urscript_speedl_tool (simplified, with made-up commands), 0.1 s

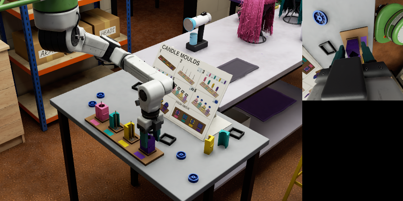R 0 1011 1276, 0 100 0, -74 0 -67, 52. Base. Camera 1944, 0 54 84, 100 0 0

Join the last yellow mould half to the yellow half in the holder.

speedl(in_tool([0.047, -0.049, -0.111, -0.02, -0.01, -0.09]), a=5)
rq_move(103)
set_base([0.000, 0.000, 0.00])
